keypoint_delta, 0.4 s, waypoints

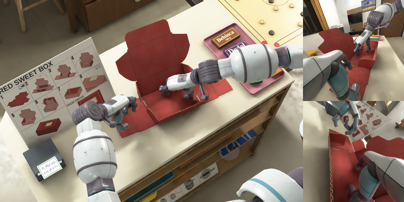R 121 1618 982, 0 100 10, -98 -2 22, 36, tips 23 20 139, 23 97 141, 8 54 93. L -72 1572 846, 39 92 -5, -39 11 -91, 34, tips 23 -20 139, 23 -96 141, 9 -54 93. Base. Camera 1627, 1 86 51, 100 -1 0

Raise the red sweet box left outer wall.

R501519500500500499509502498t503499501i501494500 L494506503462511513482509490t500500500i500499500m500500500 B500500500
